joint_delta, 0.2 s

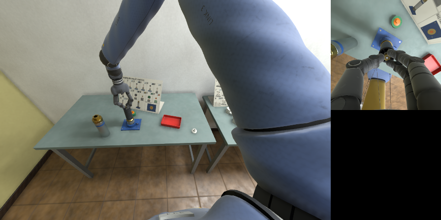R joints 130 -5 -146 92 -29 38 -94, 807 79 209, 0 0 -100, 20 -98 0, 4, tips 0 -15 176, 15 12 177, -15 11 177. Torso joints 643. Base. Head -16 41. Camera 138 -25 706, 72 -21 -66, -28 -96 0

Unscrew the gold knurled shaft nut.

R502500499503502498265496t500507497i500495498m500494498 B500500500 E501500
